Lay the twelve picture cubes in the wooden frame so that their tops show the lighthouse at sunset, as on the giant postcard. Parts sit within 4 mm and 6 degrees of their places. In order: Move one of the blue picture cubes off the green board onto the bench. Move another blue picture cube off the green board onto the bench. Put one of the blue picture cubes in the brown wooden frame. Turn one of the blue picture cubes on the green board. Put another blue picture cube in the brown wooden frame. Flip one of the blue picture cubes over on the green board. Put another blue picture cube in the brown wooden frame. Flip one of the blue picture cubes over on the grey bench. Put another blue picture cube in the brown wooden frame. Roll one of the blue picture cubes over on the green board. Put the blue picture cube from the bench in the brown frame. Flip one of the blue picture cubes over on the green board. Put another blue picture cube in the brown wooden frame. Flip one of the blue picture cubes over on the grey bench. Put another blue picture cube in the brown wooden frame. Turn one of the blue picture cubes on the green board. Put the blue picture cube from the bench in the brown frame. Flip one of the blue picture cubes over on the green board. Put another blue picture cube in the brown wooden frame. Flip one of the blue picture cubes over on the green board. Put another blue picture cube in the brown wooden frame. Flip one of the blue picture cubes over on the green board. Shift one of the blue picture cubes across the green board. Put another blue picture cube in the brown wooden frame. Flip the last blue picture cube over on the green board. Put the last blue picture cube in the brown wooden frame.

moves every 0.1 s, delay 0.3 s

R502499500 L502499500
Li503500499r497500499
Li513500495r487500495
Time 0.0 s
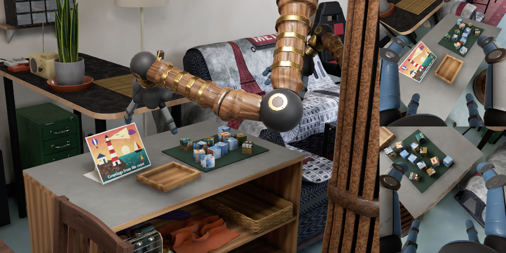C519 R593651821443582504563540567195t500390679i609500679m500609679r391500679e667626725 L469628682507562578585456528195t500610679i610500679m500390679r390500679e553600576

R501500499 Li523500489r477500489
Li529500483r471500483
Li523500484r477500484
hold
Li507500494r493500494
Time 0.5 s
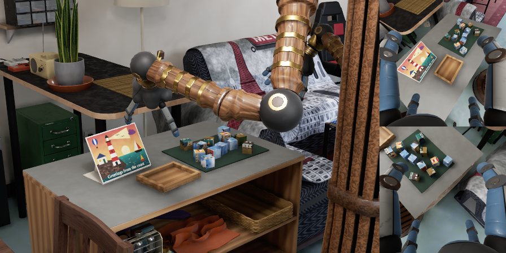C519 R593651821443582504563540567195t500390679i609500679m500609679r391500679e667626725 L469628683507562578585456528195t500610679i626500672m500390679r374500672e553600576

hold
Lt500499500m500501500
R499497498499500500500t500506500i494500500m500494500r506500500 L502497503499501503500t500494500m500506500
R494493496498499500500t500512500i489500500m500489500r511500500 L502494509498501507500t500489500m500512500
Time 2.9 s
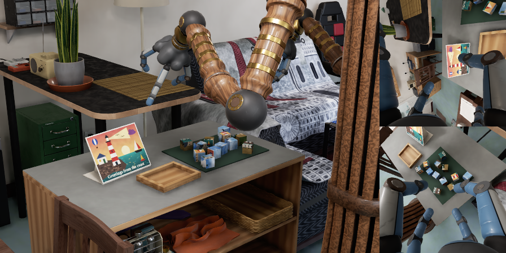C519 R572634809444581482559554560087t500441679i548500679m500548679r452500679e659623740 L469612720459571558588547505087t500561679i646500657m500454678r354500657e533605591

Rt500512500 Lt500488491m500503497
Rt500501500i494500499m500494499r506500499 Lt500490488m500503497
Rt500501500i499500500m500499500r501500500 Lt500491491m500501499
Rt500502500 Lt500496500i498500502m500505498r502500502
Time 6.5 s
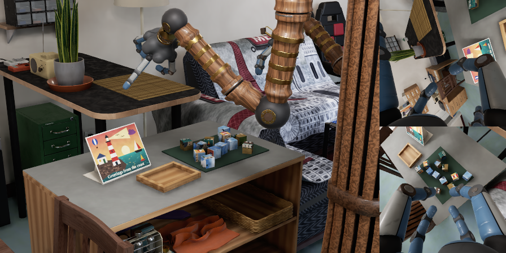C519 R573634809444581482559554560051t500465679i535500679m500535679r465500679e659623740 L459604735469561573572565476045t500532663i646500658m500468662r354500658e560626655

L511488506493514509500
L509494500496506503500
L507496498497503501500
L506497499498503501500
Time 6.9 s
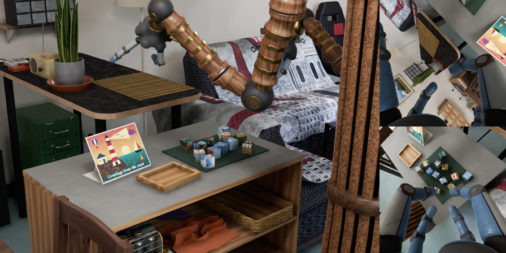C519 R573634809444581482559554560051t500465679i535500679m500535679r465500679e660623740 L459596745482561577540576449045t500532663i646500658m500468662r354500658e551620679

L506498500498504501500
L507498500497504501500
L507497499497504501500
L507497499497504501500
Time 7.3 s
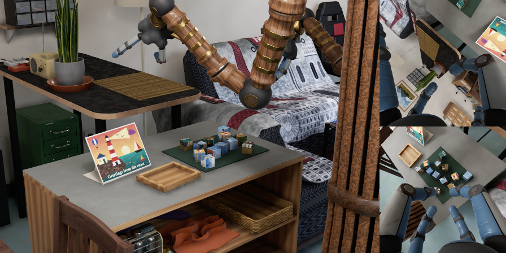C519 R573634808444581482558554560051t500465679i535500679m500535679r465500679e660623740 L463594745485565575533575442045t500532663i646500658m500468662r354500658e549619682

L507497499497504501500
L506495499497504502500e493499498
L506495499497504502500e489501489
L506498499498504501500e488502485
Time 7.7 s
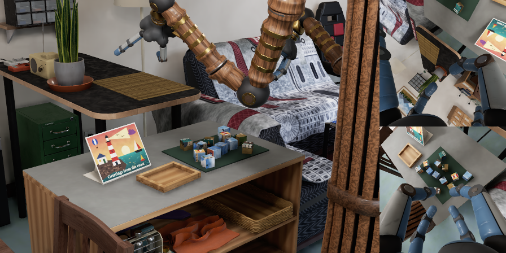C519 R573634809444581482558554560051t500465679i535500679m500535679r465500679e660623740 L466594746489568573528572437045t500532663i646500658m500468662r354500658e548618684

L506497499498504501500e487502484
L506496499498504502500e485502483
L507497499498504501500e485501482
L508498500498504501500e485501482
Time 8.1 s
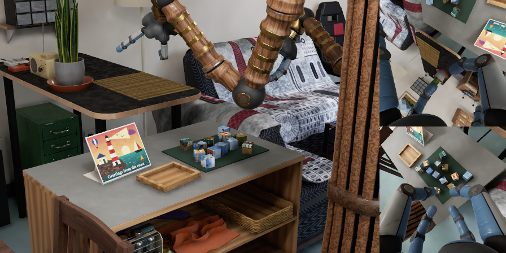C519 R573634809444581481558554560051t500465679i535500679m500535679r465500679e660623740 L468593745491571570522570432045t500532663i646500658m500468662r354500658e544618680

L508496500498504501500e485499483
L508496499498504501500e484499484
L508498498498504500500e484498484
L507498499498505500500e484497485
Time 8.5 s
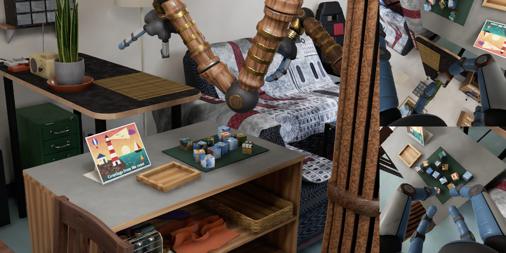C519 R573634809444581482558554560051t500465679i535500679m500535679r465500679e660623740 L471592746494573568517568428045t500532663i646500658m500468662r354500658e538619672

L507496499498505501500e484496486
L507497498498505501500e484496485
L508497499498504500500e484496486
L508497499498504500500e485495488
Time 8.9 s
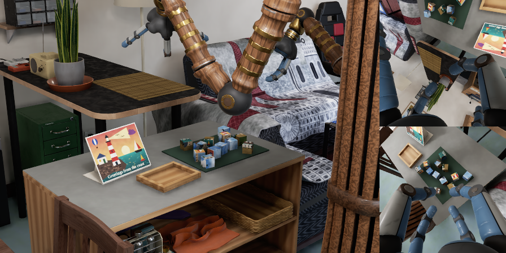C519 R573634809444581482558554560051t500465679i535500679m500535679r465500679e660623740 L473591745497576565511565425045t500532663i646500658m500468662r354500658e531618665

L507497499498505501500e485495489
L507497499498505501500e485494490
L507497499498504500500e485494491
L508497499498504500500e485494492
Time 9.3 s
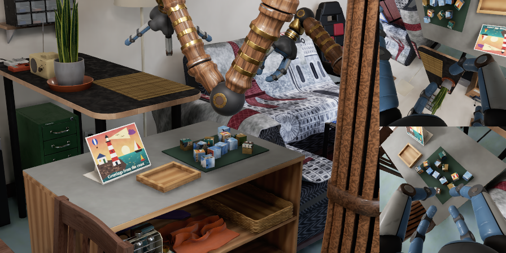C519 R573634809444581482558554560051t500465679i535500679m500535679r465500679e660623740 L476590745500578562506562422045t500532663i646500658m500468662r354500658e525617658

L508497499497505500500e484493492
L511496499497507501500e479489489
L513495498496509501500e476487486
L509496498e483490491
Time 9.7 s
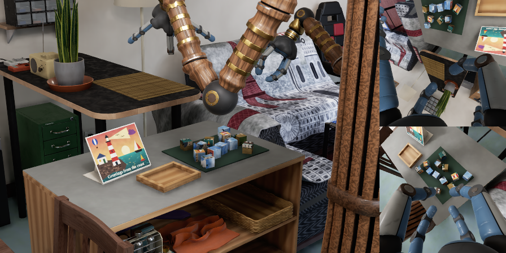C519 R573634809444581482558554560051t500465679i535500679m500535679r465500679e660623740 L479590745503580559500560420045t500532663i646500658m500468662r354500658e520615654

L504498499499502500500
hold
hold
hold
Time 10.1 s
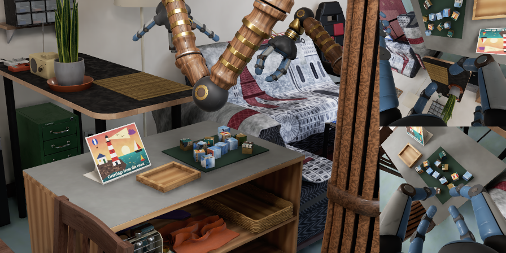C519 R573634809444581482558554560051t500465679i535500679m500535679r465500679e660623740 L483588744507583555492556417045t500532663i646500658m500468662r354500658e512610649

Le493496493
Le488493486
Le485491483
Le485489482
Le484488481
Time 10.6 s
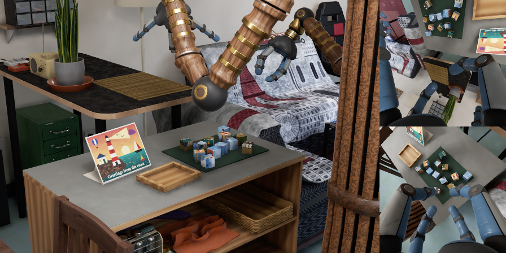C519 R573634809444581482558554560051t500465679i535500679m500535679r465500679e660623740 L483589745507583555492556417045t500532663i646500658m500468662r354500658e511610647

Le484487481
Le484486481
Le483484480
Le483482480
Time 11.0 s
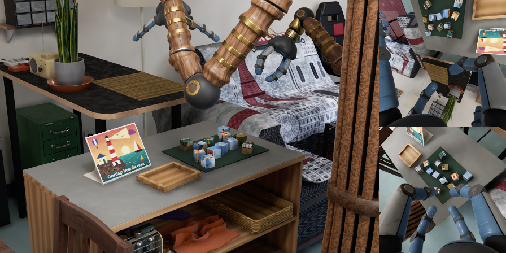C519 R573634808444581482558554560051t500465679i535500679m500535679r465500679e660623740 L483589745507583555492556417045t500532663i646500658m500468662r354500658e505606639

Le482481480
L502498499e482480480
Le482478480
Le482476481
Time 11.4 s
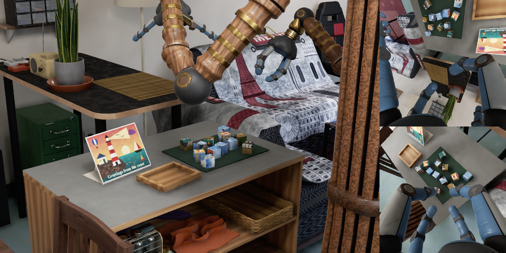C519 R573634809444581482558554560051t500465679i535500679m500535679r465500679e660623740 L483589745507583555492555417045t500532663i646500658m500468662r354500658e498599630

Le483475481
Le483473482
Le483472483
Le483471484
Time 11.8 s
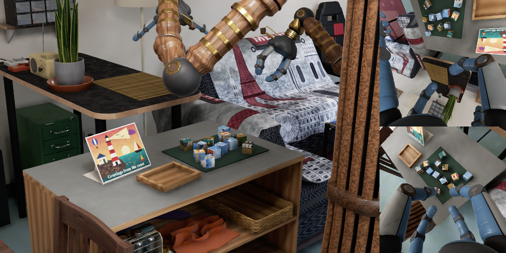C519 R573634808444581482558554560051t500465679i535500679m500535679r465500679e660623740 L483588744507583555492555417045t500532663i646500658m500468662r354500658e490589621

Le484469485
Le485468486
Le485467487
Le485466488
